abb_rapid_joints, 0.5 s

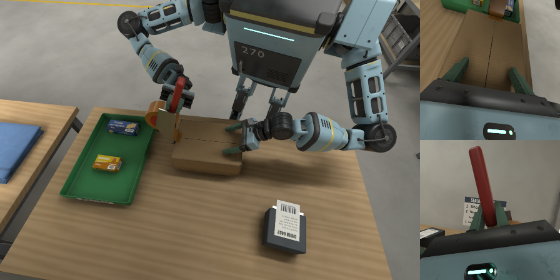R joints 98 60 -108 128 -72 -64 -71, 505 -169 1062, 80 43 43, 31 -90 32, 22. L joints 68 38 -66 121 -126 45 1, 432 -7 879, 27 -78 -57, -94 -33 0, 90. Torso joints 423. Base. Camera 820 124 1520, -47 -25 -84, -45 89 -1
T_ROB_R: MoveAbsJ [97.6,59.6,-108.4,127.8,-71.8,-64.0,-70.6], vmax, fine, tool0;
T_ROB_R: g_MoveTo 22.2;
T_ROB_L: MoveAbsJ [67.5,38.3,-65.9,121.1,-126.2,45.0,1.2], vmax, fine, tool0;
T_ROB_L: g_MoveTo 90.3;
Set_torso [423.1];
Set_base [0.0,0.0,0.0];

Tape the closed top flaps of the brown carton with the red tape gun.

T_ROB_R: MoveAbsJ [98.4,51.0,-111.3,129.7,-68.0,-64.2,-91.4], vmax, fine, tool0;
T_ROB_R: g_MoveTo 0.0;
T_ROB_L: MoveAbsJ [67.7,38.0,-66.4,120.3,-126.1,45.9,1.2], vmax, fine, tool0;
Set_base [0.1,0.1,0.0];
